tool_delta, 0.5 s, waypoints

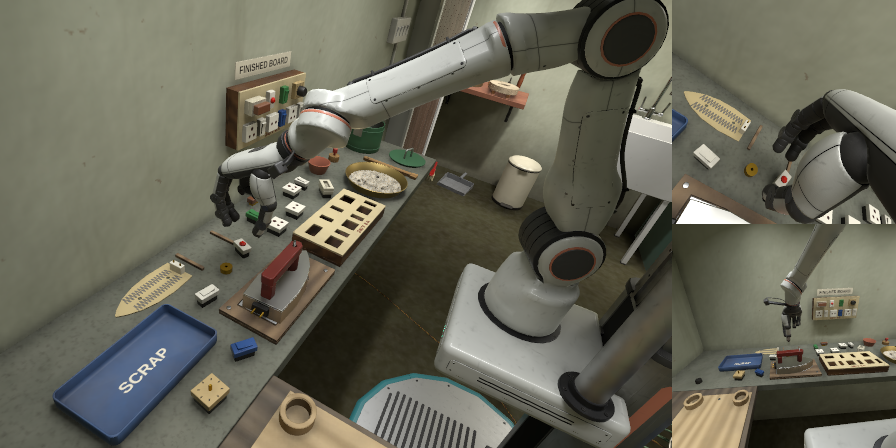R -106 482 668, 0 100 1, -90 -1 45, 45, tips 22 33 177, 34 100 178, 9 100 178, -14 58 92, -30 56 83. Camera 642, 10 56 82, 99 -17 0

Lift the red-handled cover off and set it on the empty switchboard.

R497404494500501494500t500500500r500499502l501500500
